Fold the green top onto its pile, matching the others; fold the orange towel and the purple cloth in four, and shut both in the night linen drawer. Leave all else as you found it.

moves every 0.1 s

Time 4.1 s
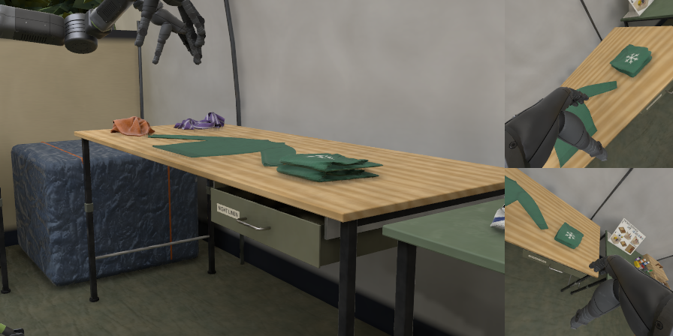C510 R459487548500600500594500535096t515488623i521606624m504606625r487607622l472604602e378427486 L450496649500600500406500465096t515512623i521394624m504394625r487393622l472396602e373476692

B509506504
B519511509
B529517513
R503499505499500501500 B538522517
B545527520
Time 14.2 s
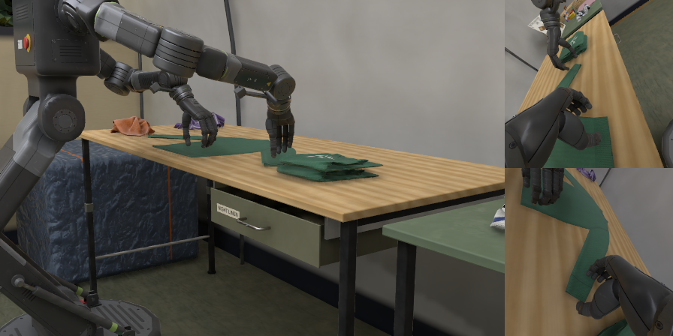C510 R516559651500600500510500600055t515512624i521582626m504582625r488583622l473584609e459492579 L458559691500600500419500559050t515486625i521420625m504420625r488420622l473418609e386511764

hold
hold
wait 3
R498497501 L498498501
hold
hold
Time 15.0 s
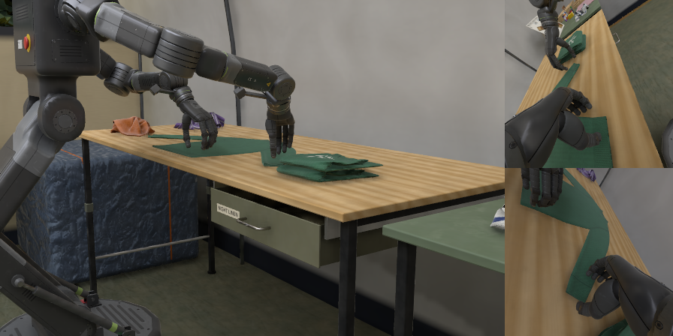C510 R516559651500600500510500600055t515512624i521582626m504582625r488583622l473584609e459492579 L458560691500600500420500559050t515486625i521420625m504420625r488420622l473418609e385511764

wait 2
R499500500 L499500500
R499502500 L499502500
R499502500 L498503500
R499502501 L499503500
R499502501 L499502500
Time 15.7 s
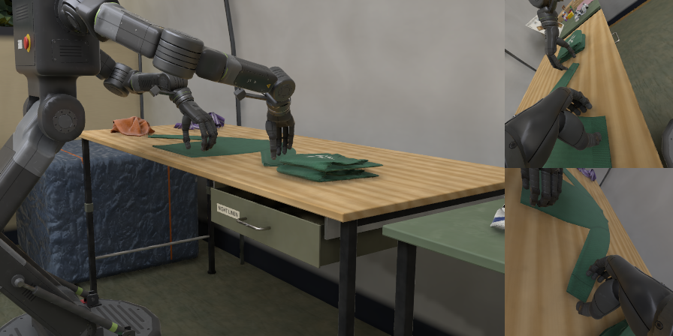C510 R516560651500600500510500600055t515512624i521582626m504582625r488583622l473584609e459493580 L458561691500600500420500559050t515486625i521420625m504420625r488420622l473418609e385512764

R498503500 L499502500
R498502500 L499502501
R499502500 L499503501
R499502500 L499503500
R499502500 L499503500
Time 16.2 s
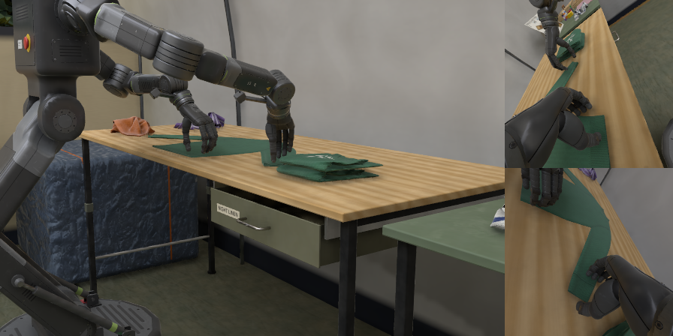C510 R516562651500600500510500600055t515512624i521582626m504582625r488583622l473584609e459493580 L458563691500600500420500559050t515486625i521420625m504420625r488420622l473418609e385513763

R499502501 L499502500
R499502501 L498502501
R499502500 L499502501
R499502500 L499502500
R499502500 L499502500
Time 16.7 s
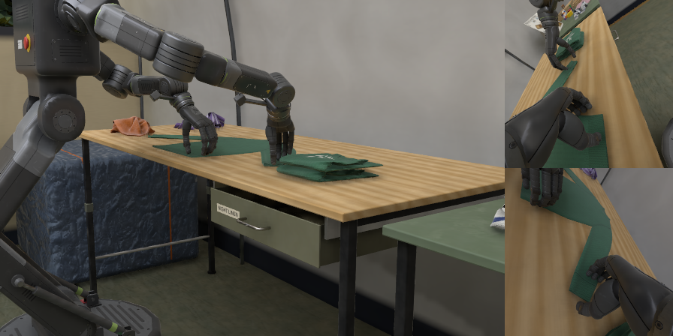C510 R516564651500600500510500600055t515512624i521582626m504582625r488583622l473584609e459494581 L458564691500600500420500559050t515486625i521420625m504420625r488420622l473418609e384513763

R499502500 L499502500
R498502500 L499502501
R498502501 L499503500
R499502501 L499503500
R499502501 L499503500
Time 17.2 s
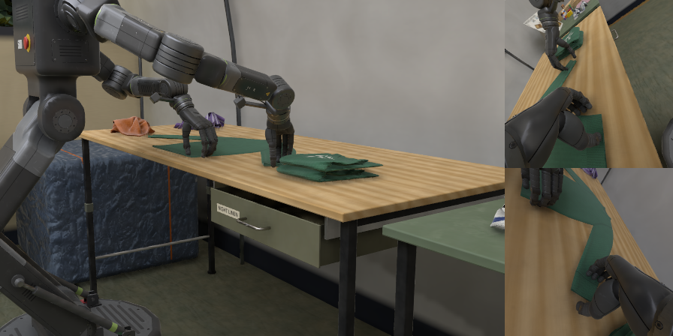C510 R516566651500600500510500600055t515512624i521582626m504582625r488583622l473584609e459495581 L458566691500600500420500559051t515486625i521420625m504420625r488420622l473418609e384514762

R499502500 L499503501
R499503500
hold
Lt500499499
hold
Rm500501501
Rm500502501
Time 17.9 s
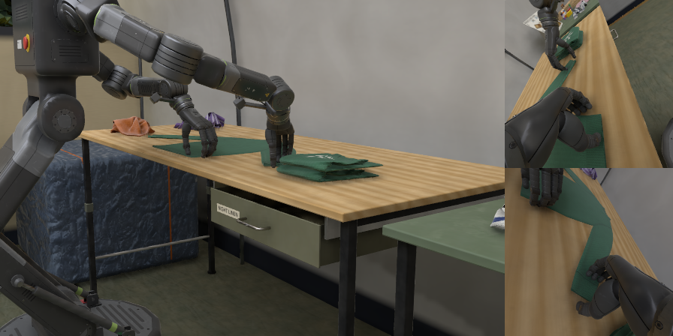C510 R516566651501600501510499600054t515512624i521581625m504581625r488583622l473584609e459496581 L458566691500600500420500559051t515486624i521421625m504420625r488420622l473418609e384514762

hold
Lt501498501
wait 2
Rt500504500i500496500m500496500r500496500l500497500 Lt500495500i500505500m500504500r500505500l500505500
Rt500505500i500495500m500495500r500495500l500496500 Lm500505500
Rt500505500i500495500r500495500l500496500 Li500505500m500505500r500505500l500505500
Rt500504500i500495500m500495500r500495500l500496500 Lt500495500i500505500m500505500r500505500l500505500
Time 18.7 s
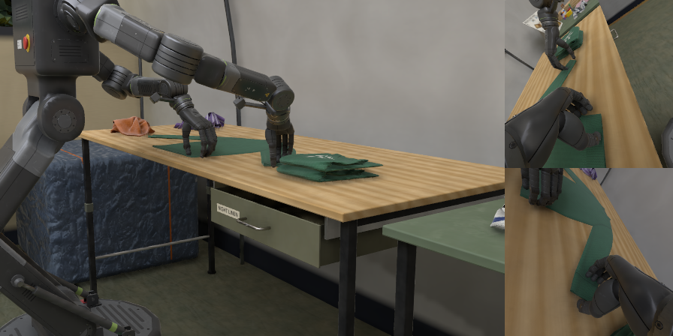C510 R516566651501600501510499600046t515517625i521578625m504577625r488578622l473580609e459496581 L458566691500600500420500559044t515484624i521426625m504426625r488426622l473424609e384514762

Rt500504500i500495500m500495500r500495500l500496500 Li500505500m500505500r500505500l500505500
Rt500504500i500495500m500495500r500495500l500496500 Lt500495500i500505500m500505500r500505500l500505500
Rt500504500i500495500m500495500r500495500l500496500 Lt501495500i500505500m500505500r500505500l500505500
Rt500504500i500495500m500495500r500495500l500496500 Lt501494500i500505500m500505500r500505500l500505500
Rt500505500i500494500m500495500r500495500l500496500 Lt501494500i500506500m500505500r500505500l500505500
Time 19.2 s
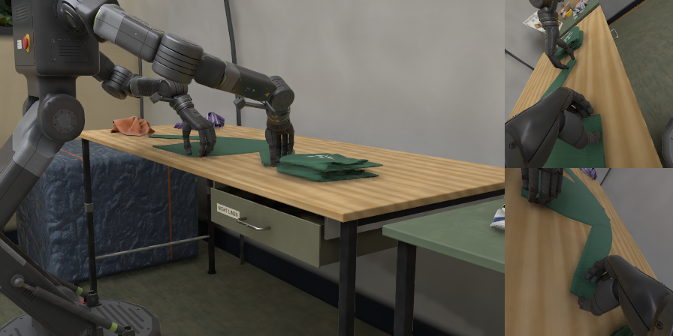C510 R516566651501600501510499600035t515522625i521573626m504570625r488569622l473573609e459496581 L458566691500600500420500559033t514482625i521433626m504434625r488434622l473432609e384514762

Rt500505500i500494500m500495500r500495500l500496500 Lt501493500i500506500m500505500r500505500l500505500
Rt500505500i500494500m500495500r500495500l500496500 Lt500493500i500506500m500505500r500505500l500505500
Rt500505500i500494500m500495500r500495500l500495500 Lt500493500i500506500m500505500r500505500l500505500
Rt500505500i500494500m500495500r500495500l500495500 Lt501492500i500506500m500505500r500505500l500505500
Rt500505500i500493500m500495500r500495500l500495500 L499502501t501491500i500506500m500505500r500505500l500505500
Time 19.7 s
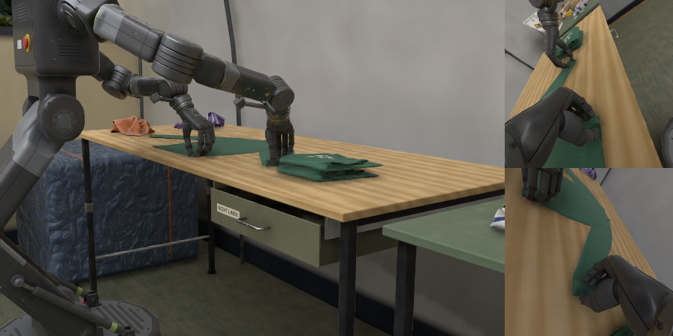C510 R516566651501600501510499600020t515530625i521565626m504563625r488561622l472566610e459496581 L458566691500600501420500559019t514476625i521443626m504442625r488442622l473440609e385514762

Rt500505500i500493500m500495500r500495500l500494500 Lt501491499i500506499m500505500r500505500l500505500
Rt500505500i500493500m500495500r500494500l500494500 Lt501491499i500507499m500505500r500505500l500505500
Rt500505500i500492499m500495500r500494500l500494500 Lt501492500m500505500r500506500l500505500
Rt500506500i500492499m500495500r500494500l500494500 Lt501493500i500504500m500505500r500506500l500505500
Rt500506500i500493500m500495500r500494500l500494500 Lt501492499i500504499m500505499r500506500l500505500
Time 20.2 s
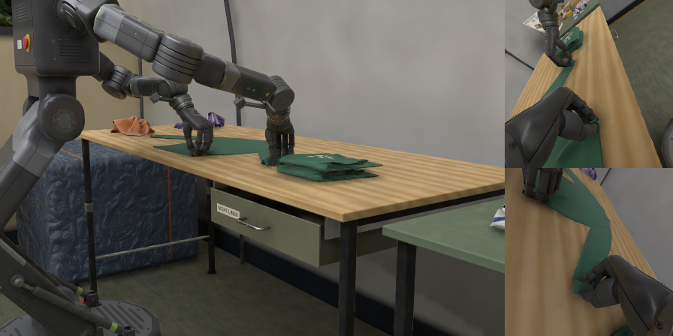C510 R516566651501600501510499600004t515537625i521556626m504556625r488552622l472556610e459496581 L458566691500600500420500559003t514467625i521450625m504449626r488451622l473448609e384514762

Rt500506500i500494500m500495500r500494500l500494500 L500503501t501492498i500502499m500502499l500504500
Rt500508499i500499499m500495500l501494500 Lt503474491i499511496m500506497
Rt500508499i500500499m500494500 Lt506460481i498519491m501510495
Rt500504499i500500499m500494500 Lt507454474i497524487m501513493
Rt501518494i500488496m500496498 Li497524487
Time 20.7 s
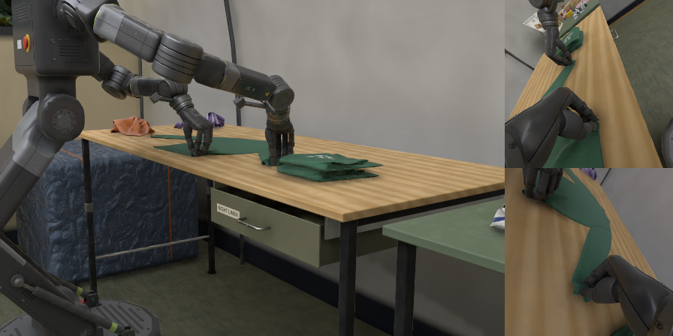C510 R516566651501600501510499600000t515538626i521553626m504550626r488547622l473550610e459495581 L458566691500600500420500559000t514465625i521450625m506449626r488453622l473451609e384514762

Rt504535484i498479491m501492495 Lm500514492
R499503498t506548472i497472486m501488492 Lt507455474
Rt506548471
hold
R499503500i496472485
hold
hold
L499503501
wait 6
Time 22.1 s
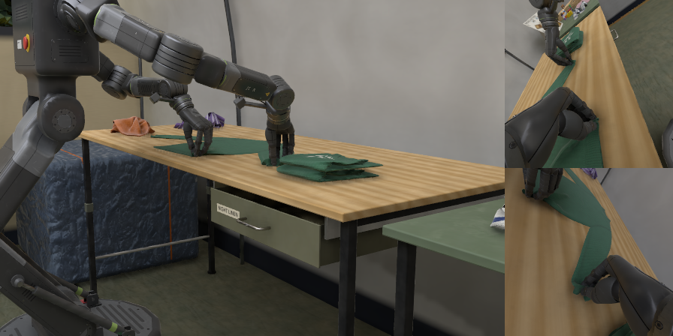C510 R516566651501600500510499600000t515540626i522552626m507552626r488547622l473549610e459495581 L458566691500600500420500559000t514464625i521450625m503449626r488453622l473451609e384514762

hold
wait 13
R496495506499499501500 L499502501
R493487511499498501500
R492481515500498500500 L499501502
R492480514500498500500 L498501502500501500500
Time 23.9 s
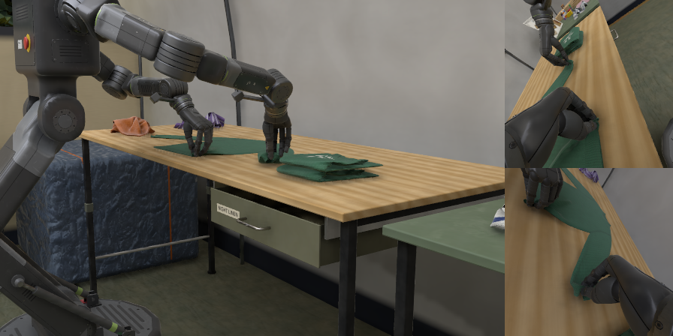C510 R514561655500600500507500600000t516540626i522552626m507552626r488547622l473549610e459494581 L458566691500600500420500560000t514464625i521450625m503449626r488453622l473451609e384514762

R492480514500498500500
R492480514500498500500 L499500502
R491481514
R491480514500498500500 L499500502499501500500
R492480513 L499499501
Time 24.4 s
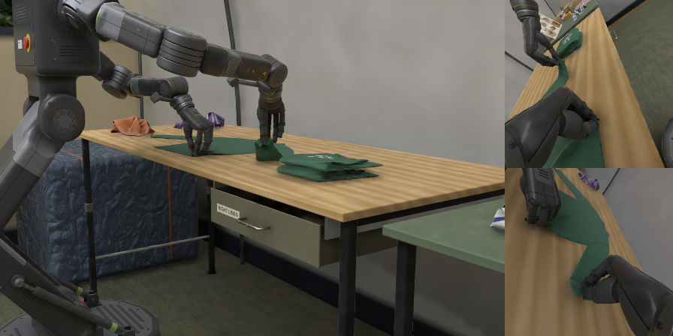C510 R510551662500600500504500600000t516540626i522552626m507552626r488547622l473549610e461492581 L458566691500600499421500561000t514464625i521450625m503449626r488453622l473451609e384514763

R492480514500498501500
R492480514 L499498501
R491480514500498500500 L499498501500501500500
R492480514500498500500
R491481515500498500500 L498498501
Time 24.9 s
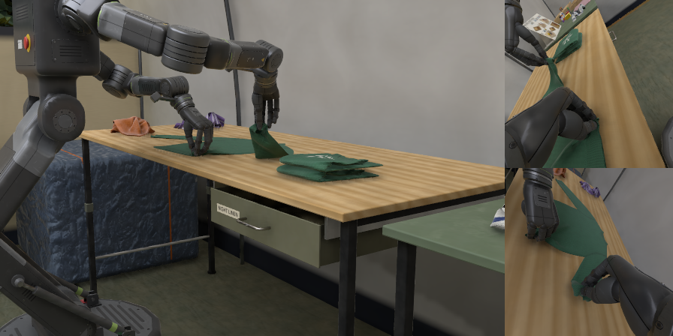C510 R506541669499600500501500600000t516540626i522552626m507552626r488547622l473549610e463490583 L458565692500600499421500562000t514464625i521450626m503450626r488453622l473451609e384513763

R491482515500498500500 L498497501500501499500
R490483515500498500500 L498497501499501498500
R490483516500498500500 L498497501498501498500
R489484516500497500500 L498497502498501498500
R489484516500497500500 L498497502498501498500
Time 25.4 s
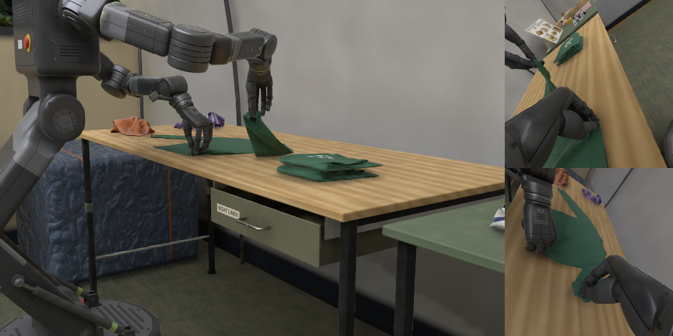C510 R501533677499600500497500600000t516540625i522552626m507552626r488547622l473549610e465489587 L457564692503600497422504563000t514463624i521450626m503450625r488453622l473451609e383513765

R489484516500497500500 L497498502499502498500
R490483516 L497497501499502498500
R490484516500498500500 L498497502498501498500
R489484516500497500500 L498497502498501498500
R489484515500497500500e507495510 L498498502498501498500
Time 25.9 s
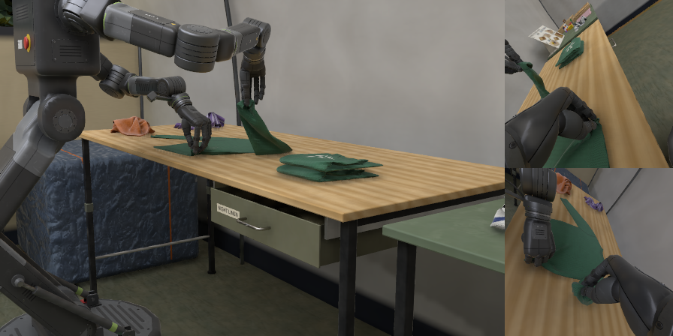C510 R496525685499600500492500600000t516540625i522552626m507552626r488547622l473549610e468489593 L457563693506600495424508565000t514463624i521450626m503450625r488453622l473451609e381513767

R489484515500498500500 L498497501498501498500
R490484515500498500500 L497497501499501498500
R490484516500498500500 L497497502499501498500
R489484516500497500500 L498498502498501498500i497526486
R489484516500497500500 L498497502498501498500
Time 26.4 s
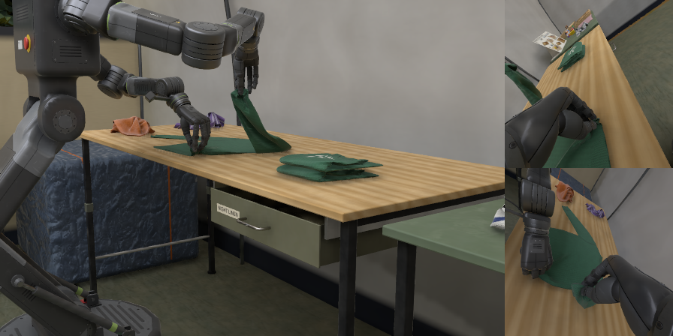C510 R492518692499600500489500599000t516540625i522552626m507552626r488547622l473549610e471487599 L457562694509599492426512566000t514463624i521450626m503451625r488453622l473451609e379514768

R489484516500497500500 L497497502498502498500
R489484516 L497496503498502498500
R488485516500498500500 L496496504498502498500
R488484517500497500500 L496495505497501497500
R488484517500497500500 L496495505497501497500
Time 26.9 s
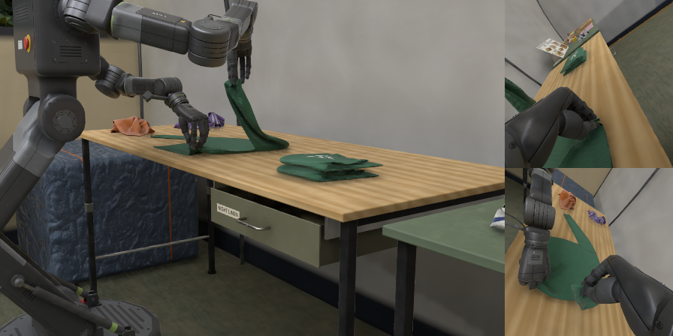C510 R486510701499600499483501599000t516540625i522552626m507552626r488547622l473549610e474486607 L455561695513598487428518567000t515463624i521450626m503451625r488453622l473451609e376513771

R487484518 L496495505497502497500
R487485517500498500500t506547472 L496495505497502497500
R488485517500497500500 L496495505497502497500
R488485517500497500500 L495495505497501497500
R488485517500498499500 L496495505497501497500
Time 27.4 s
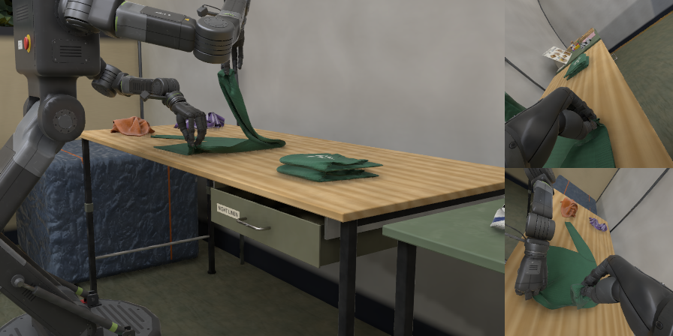C510 R481503710499600499479501598000t516540625i522552626m507552626r488547622l473549610e477484616 L454558697518597482431526568000t515462624i521450626m503451625r488453622l473451609e372513775

R488485517500498499500 L495495505497502497500
R488484517500498500500 L496495505497502497500
R488486516500497500500 L496495504498501497500
R492491510 L497497503498501498500
R496496504
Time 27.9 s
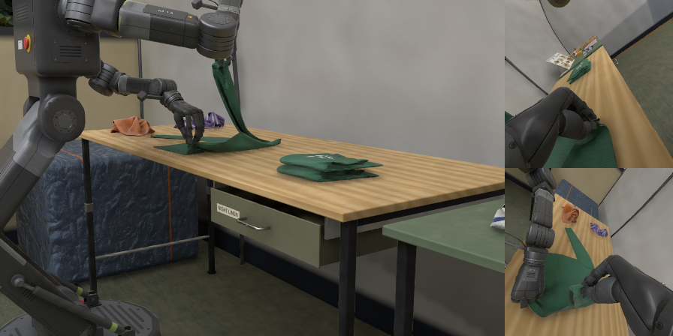C510 R476497717500600499476501597000t516540625i522552626m507552626r488547622l473549610e478481625 L453557699521595477434531568000t515462624i521450626m503451625r488453622l473451609e368512778

L500499500500500500500
hold
hold
hold
hold
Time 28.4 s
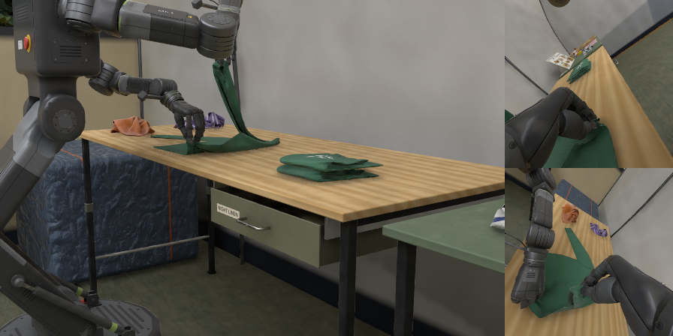C510 R476497717500600499476501597000t516540625i522552626m507552626r488547622l473549610e478481625 L453557699521595477434531568000t515462624i521450626m503451625r488453622l473451609e368512778

hold
R498500499 L498500499
hold
hold
hold
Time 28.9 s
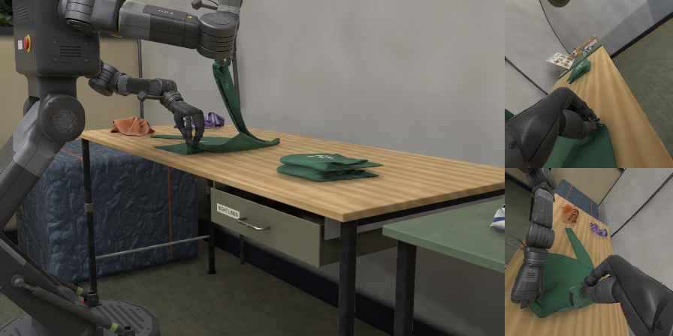C510 R476497717500600499476501597000t516540625i522552626m507552626r488547622l473549610e478481625 L453557699521595477434531568000t515462624i521450626m503451625r488453622l473451609e368512777

hold
hold
hold
R495501507 L497499502499500499500
R491503514 L495499503498500498500
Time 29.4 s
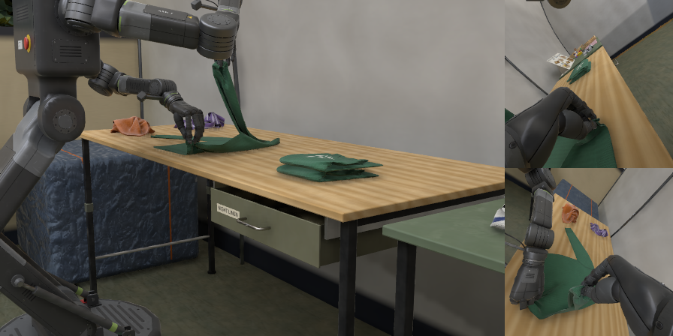C510 R475498719500600499476501597000t516540625i522552626m507552626r488547622l473549610e478481626 L452557699522595477434532568000t515462624i521450626m503451625r488453622l473451609e368512778

R489505518500499500500 L494499505498500498500
R489504517e500499513 L494499505498500498500
R489505516501499500500 L495499504498501498500
R490505516 L495499504498501498500
R490505516 L495498504498500498500
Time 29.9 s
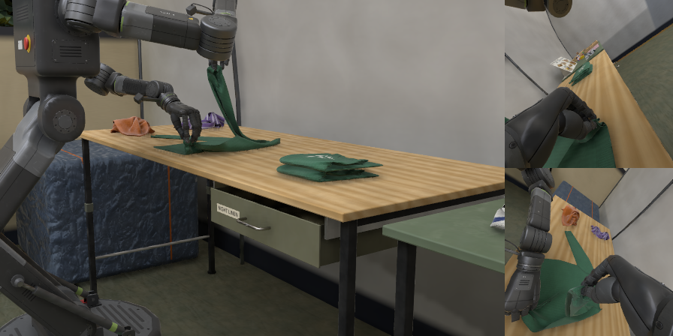C510 R470501727499600500474500597000t516540625i522552626m507552626r488547622l473549610e477482633 L450557702525593473436537567000t515462624i521450626m503451625r488453622l473451609e364511780

R490505517500499500500 L494499504498500498500
R489505517 L494499505498500498500
R489505517 L495500505498500498500
R490508515 L495501503498500498500
R490512515 L496502503499500498500
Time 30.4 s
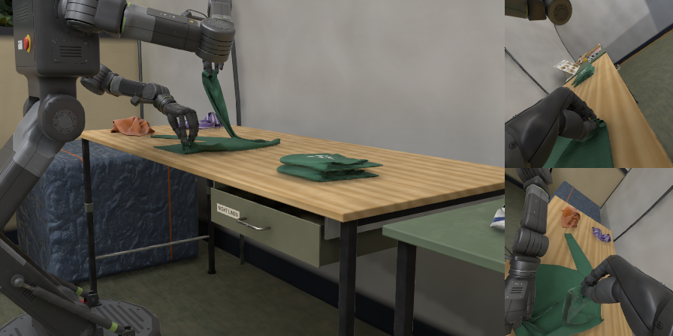C510 R465505736499600500474500596000t516540625i522552626m507552626r488547622l473549610e476483641 L448557704529591470437541566000t515462624i521449626m503451625r488453622l473451609e360511782

R490515515 L496503503499500499500
R491515515501500499500 L496503503499500499500
R490515515 L496504504498500499500
R490514515 L496504504498500498500
R490514515 L496503504
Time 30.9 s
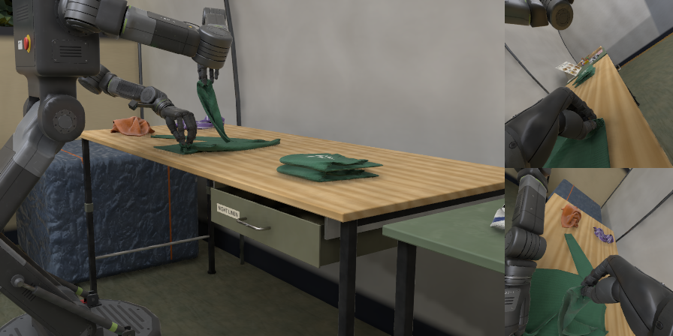C510 R460513744500600500474500596000t516540625i522552626m507552626r488547622l473549610e473487647 L446559706531589468438545565000t515462624i521449626m503451625r488453622l473451609e358510784

R491514515 L495503502499500499500e498495503
R491515515 L495503502499500499500e498495503
R491513514 L497503503499500498500
R494509508
R497502503
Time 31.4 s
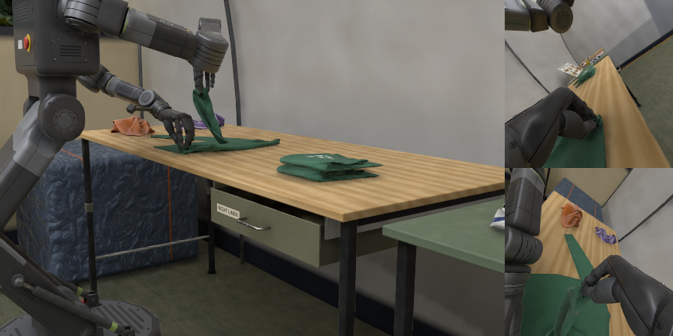C510 R456520751500600500474500596000t516540625i522552626m507552626r488547622l473549610e470490653 L445561707533588466439547564000t515462624i521449626m503451625r488453622l473451609e356509785

hold
hold
L499499499
hold
R500499498
hold
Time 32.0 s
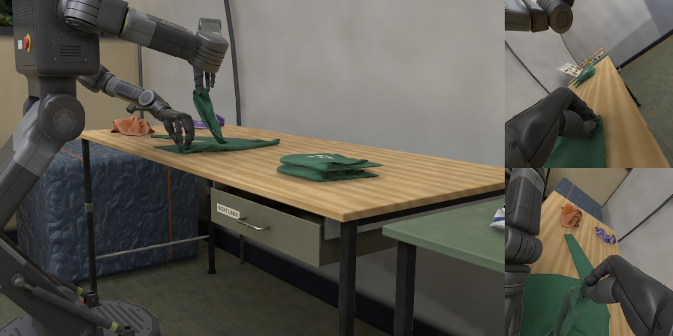C510 R457520751500600501474500596000t516540625i522552626m507552626r488547622l473549610e470490653 L445561707533588466439547564000t515462624i521449626m503451625r488453622l473451609e356509785

R500499498
hold
hold
hold
R499501506
R499502514499499500500
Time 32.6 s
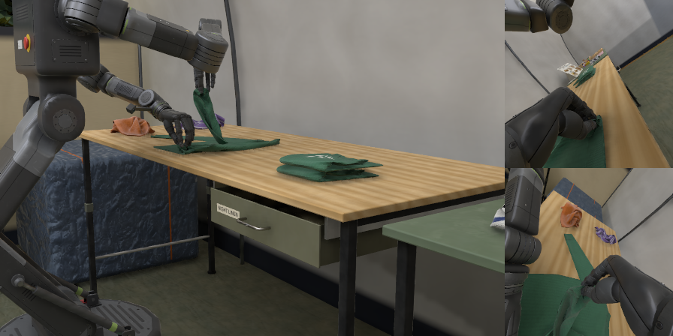C510 R457520752500600500474500596000t516540625i522552626m507552626r488547622l473549610e470490654 L445561707532588466439547564000t515462624i521449626m503451625r488453622l473451609e356509785

R499503519
R499503519
R498504519
R498503518
R499503518
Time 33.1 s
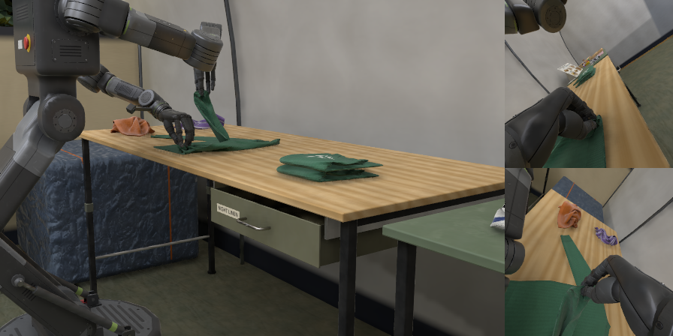C510 R456522762500600499473501596000t516540625i522552626m507552626r488547622l473549610e466489664 L445561707533588466439547564000t515462624i521449626m503451625r488453622l473451609e356509785

R499504518
R498507517
R497509516
R497510514
R496511514
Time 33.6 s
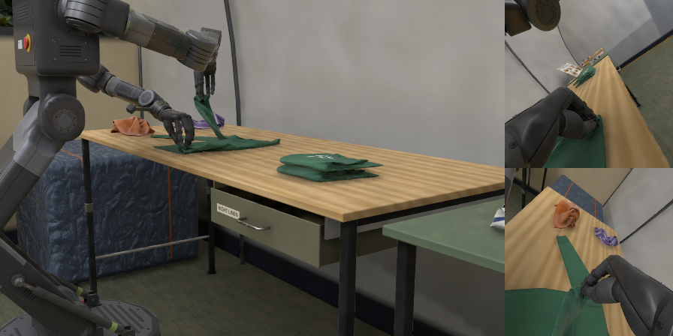C510 R455527772500600499473501596000t516540625i522552626m507552626r488547622l473549610e460489672 L445561707533588466439547564000t515462624i521449626m503451625r488453622l473451609e356509785

R496511514e492495514
R496511515e493490514
R497510515e492490515
R497509513e490492514
R497506507e494495509
